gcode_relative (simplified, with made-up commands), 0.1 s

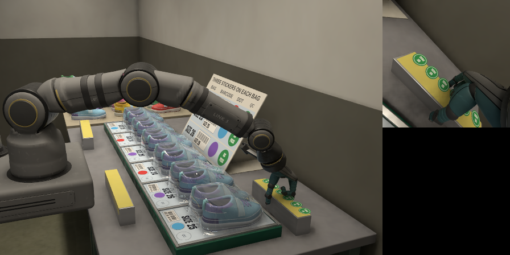R 655 -171 8, -12 0 -99, 99 -3 -12, 38, tips 13 3 105, 13 71 106, 5 36 62. Base. Camera 88 -948 505, 35 89 -30, 93 -36 1

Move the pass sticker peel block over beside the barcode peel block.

G91 G1 X-0.5 Y0.1 Z0.3 A0.0 B0.0 C0.0 S34.1
M100 (thumb) 0.0 1.1 0.0
M100 (index) 0.0 -2.1 0.0
